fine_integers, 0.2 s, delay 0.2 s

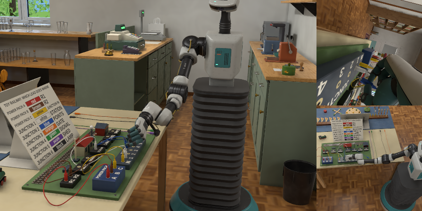R 759 -376 842, 51 -74 -44, 82 57 0, 0, tips 20 36 106, 19 56 107, 6 45 63, -10 43 56, -22 42 51. Base. Camera 2184 29 1416, -95 -18 -26, -19 98 2
75948,-37640,84207,9637,18487,-6003,0,1987,3587,10566,1861,5613,10741,635,4537,6281,-1004,4279,5570,-2187,4216,5071,0,0,0

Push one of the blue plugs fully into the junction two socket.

75986,-37561,83456,9642,18482,-5957,0,1987,4187,10366,2061,4913,10341,635,4537,6181,-1004,4379,5470,-2170,4149,5134,1,-1,1
